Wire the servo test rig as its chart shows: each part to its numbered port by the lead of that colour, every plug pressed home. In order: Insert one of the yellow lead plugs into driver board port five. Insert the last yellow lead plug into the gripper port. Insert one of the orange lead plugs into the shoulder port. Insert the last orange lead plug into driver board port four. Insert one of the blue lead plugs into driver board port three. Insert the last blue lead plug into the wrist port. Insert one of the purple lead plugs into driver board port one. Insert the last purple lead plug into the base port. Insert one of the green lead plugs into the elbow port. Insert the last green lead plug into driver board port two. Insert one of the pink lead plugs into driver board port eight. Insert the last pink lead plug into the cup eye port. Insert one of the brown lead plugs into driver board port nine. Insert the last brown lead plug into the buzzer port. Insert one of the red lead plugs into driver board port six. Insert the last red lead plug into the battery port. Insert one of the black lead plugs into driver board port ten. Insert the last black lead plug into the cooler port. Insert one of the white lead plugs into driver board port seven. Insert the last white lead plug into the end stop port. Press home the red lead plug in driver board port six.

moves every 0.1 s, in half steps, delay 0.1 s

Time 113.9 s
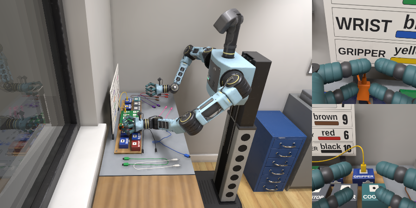C529 R487680630400506496496498600026t519479609i519521609m481521609r481479609e573619672 L457692528401504490490495599004t519519608i519499607m481486611r481513610e550651478

L500502504t500487490i500516484m500522479r500479480
L499500511t500490493i500512489m500521481r500479482
L496498518t500494495i500506495m500517486r500483486
L495498520t500498498i500502499m500513491r500487491
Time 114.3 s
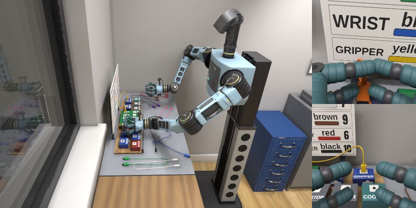C529 R487680630400506496496498600026t519479609i519521609m481521609r481479609e573619672 L456692529401504490490495599000t519515606i519505603m481487610r481512609e550652480

L494498522t500501500i500498502m500509495r500492495
L493498519t500504502i500494504m500504498r500496498
L495498515t500504502
Lt500502501i500496502m500506496r500495497
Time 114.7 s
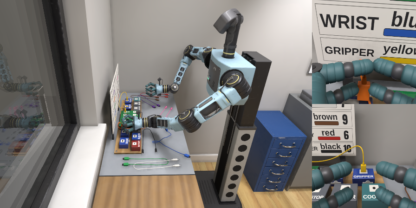C529 R487680630400506496496498600026t519479609i519521609m481521609r481479609e573619672 L455692533401504490490495599002t519518608i519500606m481486611r481514610e550652486

L503496499t500494496i500506495m500514490r500487491
L506494492t500488492i500514487m500520483r500480484
L508492484t500488491i500515485m500522480r500479480
L508490479t500493495i500509492m500519484r500481484
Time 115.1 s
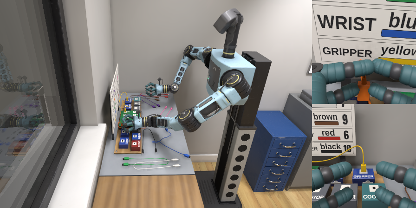C529 R487680630400506496496498600026t519479609i519521609m481521609r481479609e573619672 L455692533401504490490495599000t519514606i519504603m481487610r481513610e550652485

L510490476t500497497i500504496m500515488r500485488
L510490476t500500499i500500499m500511492r500490493
L510492480t500504501i500496503m500506496r500494496
Lt500505502i500494504m500504497r500496498
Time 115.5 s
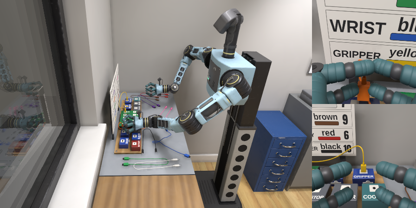C529 R487680630400506496496498600026t519479609i519521609m481521609r481479609e573619672 L456690529401504490490495599000t519516607i519503604m481487610r481513610e550651480

L503498495
Lt500498499i500502499m500510494r500491494
Lt500490494i500511491m500517487r500483487
Lt500486490i500516484m500522480r500478480
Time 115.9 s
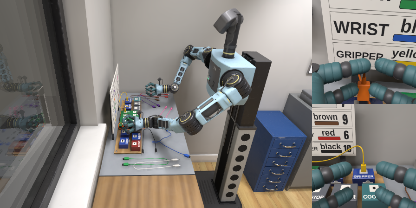C529 R487680630400506496496498600026t519479609i519521609m481521609r481479609e573619672 L456690528401504490490495599000t519516607i519502605m481487610r481513610e550651479

Lt500490493i500512488r500479481
L502502496498502499500t500494495i500507493m500518485r500482485
L501506498494502499500t500497497i500503497m500514489r500486489
L501510498494502499500t500501499i500499500m500510493r500491493
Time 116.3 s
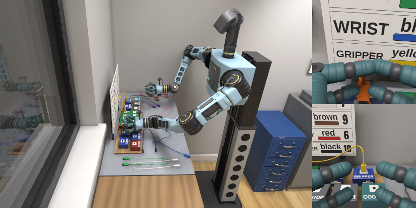C529 R487680630400506496496498600026t519479609i519521609m481521609r481479609e573619672 L456690528401504491491496599000t519515606i519504603m481487610r481512610e550651479

L503514499t500504501i500495503m500505497r500495497
L505514498t500504502i500494504m500504498r500496498
L507512499
L505508498t500496498i500504497m500511492r500489492
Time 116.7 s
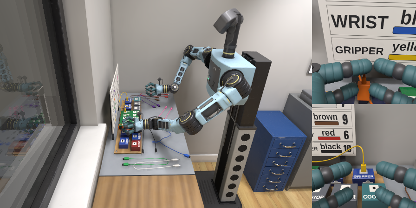C529 R487680630400506496496498600026t519479609i519521609m481521609r481479609e573619672 L457693529400504491491498600003t519519608i519500606m481486610r481514610e550652480

Lt500490493i500512489m500518485r500482485
Lt500487490i500516484m500522480r500479480
Lt500491493i500511490m500520482r500480483
Lt500495496i500505496m500516487r500484488
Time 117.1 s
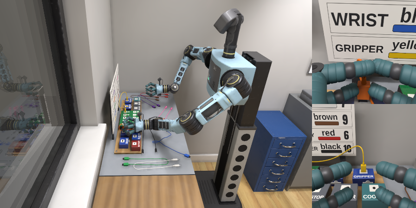C529 R487680630400506496496498600026t519479609i519521609m481521609r481479609e573620672 L457693529400504491491498600000t519514606i519505603m481487610r481512609e551652480

Lt500499498i500501499m500512491r500488492
L504506497t500503501i500497502m500508496r500493496
L508508497t500505502i500494504m500504498r500496498
L508512497
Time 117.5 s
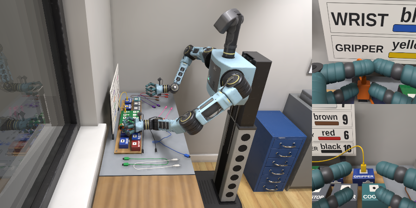C529 R487680630400506496496498600026t519479609i519521609m481521609r481479609e573620672 L457693529400504491491498600000t519517607i519503604m481487610r481513610e551652480

L506516496t500499499i500500501m500508494r500492495
L504514497t500492495i500509493m500516488r500485489
L503512499t500487490i500515485m500521481r500479481
L503510499t500489492i500514486m500521481
